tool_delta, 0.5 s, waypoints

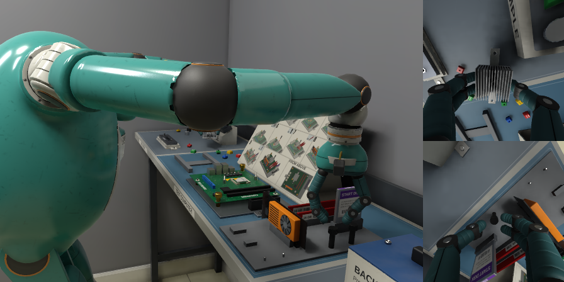R 246 294 641, 0 100 0, -94 0 34, 24, tips 0 -21 145, 12 20 147, -12 20 147. L -2 304 1454, -1 100 0, 100 1 2, 50, tips 0 33 145, 12 -34 146, -12 -34 146. Base. Camera 1223, 0 23 97, 100 -2 0

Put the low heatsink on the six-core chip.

R500500500500500499501t500499500m500500500 L440510437500500518485t500479494i500518496m500518496 B500500500
